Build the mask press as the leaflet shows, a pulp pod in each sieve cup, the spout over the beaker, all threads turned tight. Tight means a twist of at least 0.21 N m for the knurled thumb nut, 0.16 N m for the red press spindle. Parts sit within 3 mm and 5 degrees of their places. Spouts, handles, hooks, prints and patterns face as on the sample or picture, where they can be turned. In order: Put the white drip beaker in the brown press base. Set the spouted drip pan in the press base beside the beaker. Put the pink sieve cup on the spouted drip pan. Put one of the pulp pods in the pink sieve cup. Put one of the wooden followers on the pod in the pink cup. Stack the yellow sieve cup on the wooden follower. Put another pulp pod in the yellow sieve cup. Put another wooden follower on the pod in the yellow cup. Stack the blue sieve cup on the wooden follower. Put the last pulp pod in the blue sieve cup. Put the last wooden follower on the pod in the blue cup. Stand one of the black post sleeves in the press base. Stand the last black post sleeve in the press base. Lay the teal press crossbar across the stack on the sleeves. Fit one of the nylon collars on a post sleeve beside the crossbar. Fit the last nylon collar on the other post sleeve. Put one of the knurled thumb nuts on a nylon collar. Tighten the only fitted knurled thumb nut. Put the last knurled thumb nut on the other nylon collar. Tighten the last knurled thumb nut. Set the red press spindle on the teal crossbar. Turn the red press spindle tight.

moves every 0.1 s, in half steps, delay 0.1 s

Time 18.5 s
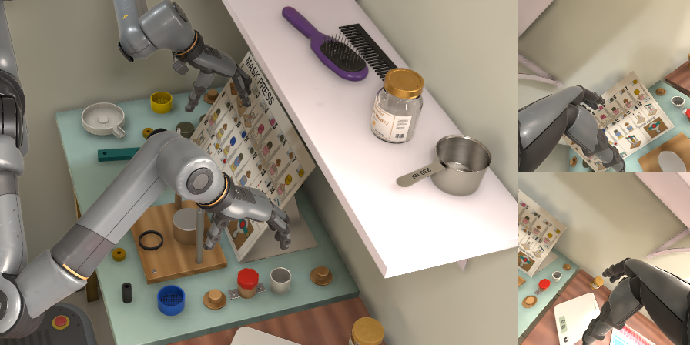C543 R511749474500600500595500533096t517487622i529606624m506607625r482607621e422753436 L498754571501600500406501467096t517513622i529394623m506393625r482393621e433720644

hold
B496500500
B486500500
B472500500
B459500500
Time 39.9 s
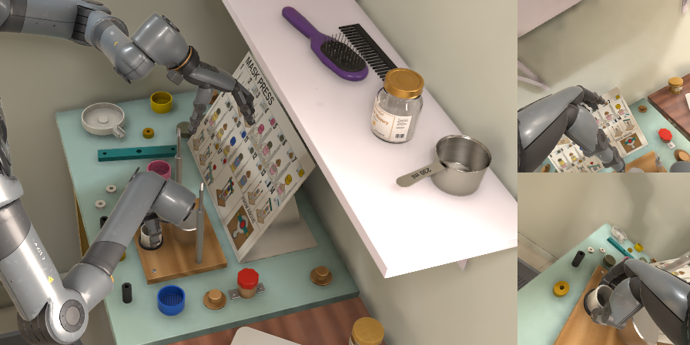C543 R465829547495600500468499595038t517518623i526572625m506573624r486543556e435775449 L501753555512598482407505465096t517513622i529394623m506393625r482393621e424745622

L507526602488474493500e433592480
L495538621491468494500e423588476
L483552635496464499500e419582472
L466564646500460504500e415574466
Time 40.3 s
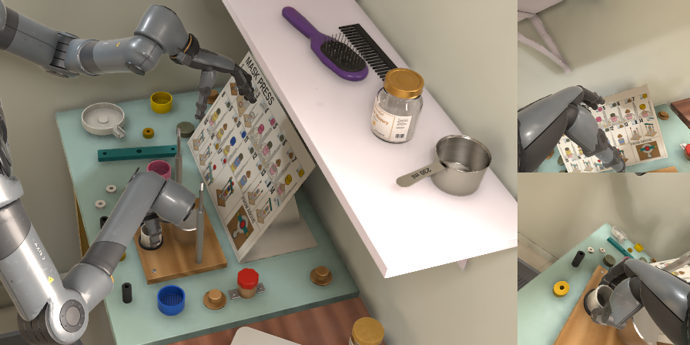C543 R465829547495600500468499595038t517518623i526572625m506573624r486543556e435775449 L502758574520595477414506449096t517513622i529394623m506393625r482393621e410764618

L448576652503458508500e411566464
L430582649506458511500e410556462
L413584642509460516500e412546461
L401580630510462519500e418534463
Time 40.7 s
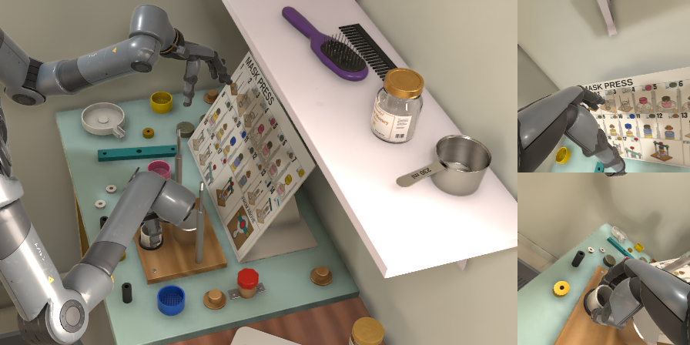C543 R465829547495600500468499595038t517518623i526572625m506573624r486543556e435775449 L489775610520597486435502424096t517513622i529394623m506393625r482393621e391779611

L396576614511464522500e425526466
L398566595511468522500e435520468
L406554579510474519500e445514471
L421540559509480516500e455508478
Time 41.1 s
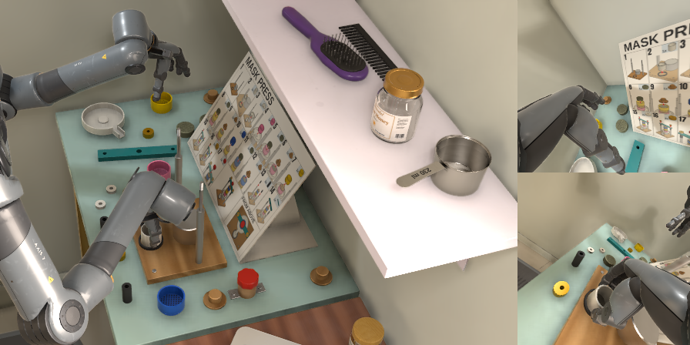C543 R465829547495600500468499595038t517518623i526572625m506573624r486543556e435775449 L467791634508600496456500410096t517513622i529394623m506393625r482393621e374785603

L439528540506486513500e468504483
L463518524503490510500e482502491
L483508510502496505500e493500497
hold
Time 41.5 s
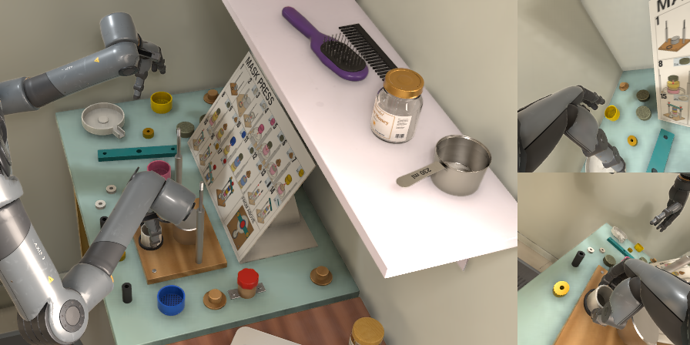C543 R465829547495600500468499595038t517518623i526572625m506573624r486543556e435775449 L455796642501600499464500407096t517513622i529394623m506393625r482393621e366786599

hold
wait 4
Lr500504501
Lr502523499
Lr505557482
